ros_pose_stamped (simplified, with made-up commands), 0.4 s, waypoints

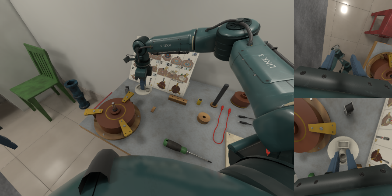R 555 -153 127, 0 0 -100, 86 -50 0, 20. L 330 330 182, 0 0 -100, 71 -70 0, 46. Base. Head -18 46. Camera 106 -26 509, 66 -22 -72, -32 -95 0
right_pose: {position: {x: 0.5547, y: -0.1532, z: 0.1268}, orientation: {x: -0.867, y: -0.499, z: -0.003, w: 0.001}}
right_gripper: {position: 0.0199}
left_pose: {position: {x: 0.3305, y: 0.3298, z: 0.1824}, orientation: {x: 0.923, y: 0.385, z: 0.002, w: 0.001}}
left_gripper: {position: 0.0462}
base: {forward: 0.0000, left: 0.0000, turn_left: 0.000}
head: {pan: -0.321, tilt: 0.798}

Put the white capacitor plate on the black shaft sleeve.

right_pose: {position: {x: 0.4993, y: -0.0281, z: 0.1850}, orientation: {x: -0.869, y: -0.495, z: -0.003, w: 0.001}}
right_gripper: {position: 0.0002}
left_pose: {position: {x: 0.3302, y: 0.3298, z: 0.1822}, orientation: {x: 0.923, y: 0.385, z: 0.002, w: 0.001}}
base: {forward: -0.0001, left: -0.0001, turn_left: 0.000}
